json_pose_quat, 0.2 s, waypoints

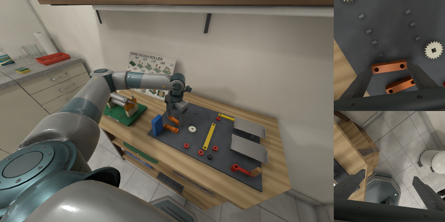R 405 -445 184, 0 0 -100, -69 -72 0, 128. L 544 217 24, -1 0 -100, -28 -96 0, 87. Base. Head 29 44. Camera 126 39 544, 63 35 -70, 49 -87 0
{"right": {"position": [0.405, -0.445, 0.184], "rotation": [0.001, -0.928, 0.373, 0.002], "gripper": 0.128}, "left": {"position": [0.544, 0.217, 0.024], "rotation": [0.000, -0.990, 0.142, 0.003], "gripper": 0.087}, "base": [0.000, 0.000, 0.000], "head": [0.507, 0.769]}

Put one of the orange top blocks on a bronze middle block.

{"right": {"position": [0.405, -0.446, 0.184]}, "left": {"position": [0.543, 0.222, 0.060], "rotation": [0.001, -0.986, 0.166, 0.003], "gripper": 0.077}, "head": [0.505, 0.769]}
